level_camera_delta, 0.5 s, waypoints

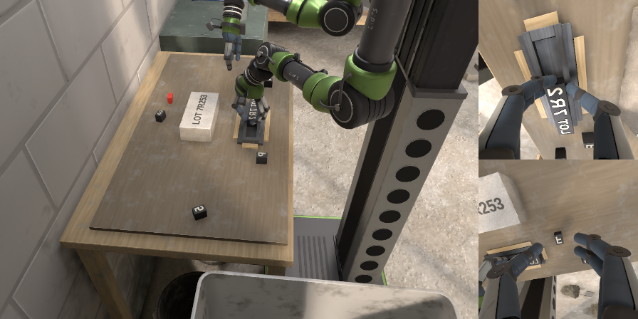R -26 659 1184, 0 100 0, 24 0 97, 48, tips 0 -33 145, 12 32 147, -12 32 147. L 33 751 984, 4 100 -1, -92 4 39, 22, tips 0 20 145, 12 -11 144, -12 -27 147. Base. Camera 804, 0 69 73, 100 0 0

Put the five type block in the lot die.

R500500500500500500501t500500500i500501500m500501500 L470450410494486500525t500512500i500481501m500494500 B499500500
